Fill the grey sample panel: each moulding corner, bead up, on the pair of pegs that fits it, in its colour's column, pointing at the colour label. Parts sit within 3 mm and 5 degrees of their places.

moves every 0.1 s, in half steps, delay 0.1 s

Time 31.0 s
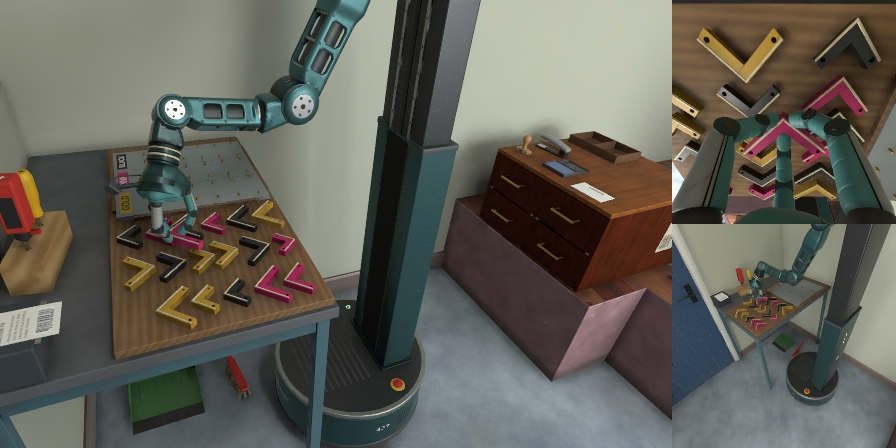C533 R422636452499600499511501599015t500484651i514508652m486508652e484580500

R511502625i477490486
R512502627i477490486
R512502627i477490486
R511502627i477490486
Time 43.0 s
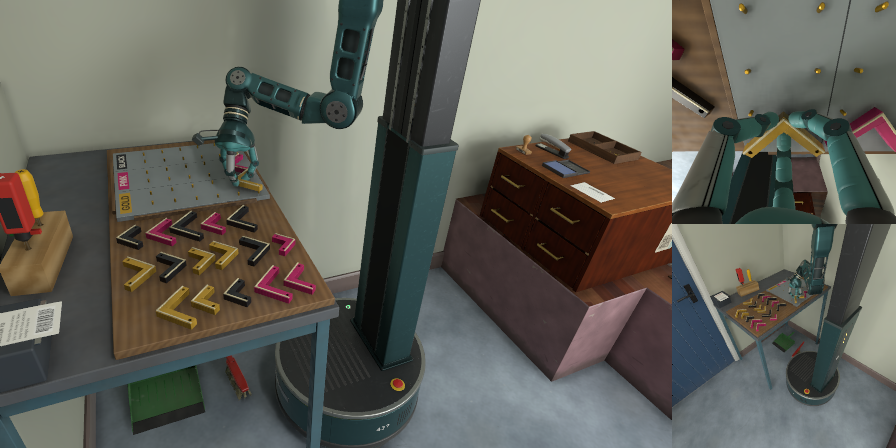C533 R443641517500600500513500599015t500484651i514508652m486508652e509587517

R500510500i476488485m525486483
R500508500i476488485m525486483
R500506500i476488485
Ri476489485m525486484
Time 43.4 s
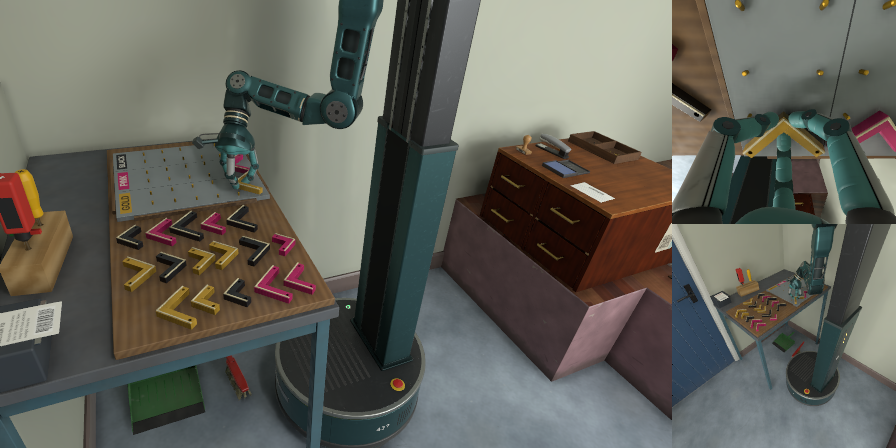C533 R443643517500600500512500599015t500484651i514508652m486508652e509587517

Ri476489485m525487484
Ri476489485m525487484
Ri476489485m525487484
Ri476489485m525487484
Ri476489485m525487484
Ri476489485m525487484
Rt500512494i481491490m519490489
Rt500504498i493497497m507496497
Rt500499500i501500500m499500500
Rt500499500
Rt500498500i501501500m499501500
Rt500498500i501501500m498501500
hold
Ri501501499
R500498500i502501500m499501500
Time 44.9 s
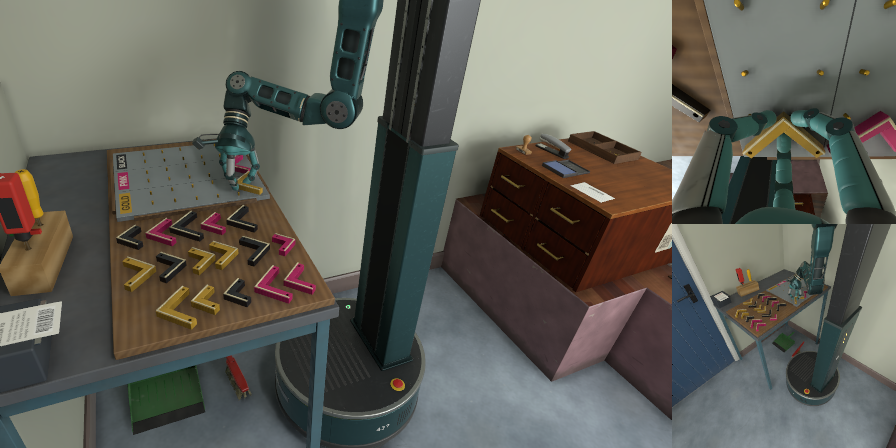C533 R443643517500600500513500599023t500480652i516509652m483510653e509587517

R500492500t500497500i504502500m496502500
R500484500i504502500
R501476498t500497500i503502500
R502472496t500498501
